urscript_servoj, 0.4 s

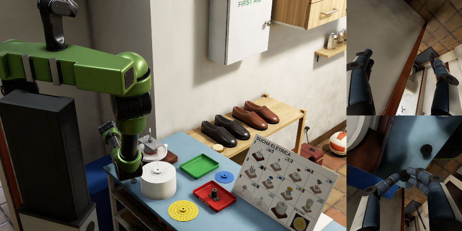R joints -41 13 80 -26 -62 -137, 507 93 915, 0 0 -100, -100 -6 0, 14, tips 0 -17 144, 12 13 147, -12 15 146. L joints 41 36 77 -30 -114 -46, 532 687 1112, 33 34 -88, -94 6 -33, 126, tips 0 75 145, 12 -74 147, -12 -74 147. Torso joints 772. Base. Camera -994 -765 2129, 82 30 -49, 34 -94 -2
servoj([-0.7165, 0.2355, 1.3928, -0.4588, -1.0839, -2.3832]) # right
rq_move(227) # right
set_thumb([0.000, -0.017, 0.144]) # right
set_index([0.012, 0.013, 0.147]) # right
set_middle([-0.012, 0.015, 0.146]) # right
servoj([0.7142, 0.6363, 1.3374, -0.5240, -1.9881, -0.8030]) # left
rq_move(0) # left
set_thumb([0.000, 0.075, 0.145]) # left
set_index([0.012, -0.074, 0.147]) # left
set_middle([-0.012, -0.074, 0.147]) # left
set_torso([0.772])
set_base([0.000, 0.000, 0.0000])

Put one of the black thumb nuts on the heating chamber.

servoj([-0.6003, 0.1371, 1.7395, -0.3730, -1.2973, -2.5669]) # right
rq_move(255) # right
set_thumb([0.000, -0.008, 0.141]) # right
set_index([0.012, 0.004, 0.144]) # right
set_middle([-0.012, 0.008, 0.144]) # right
servoj([0.7144, 0.6368, 1.3358, -0.5237, -1.9873, -0.8027]) # left
set_base([0.000, 0.000, -0.0001])
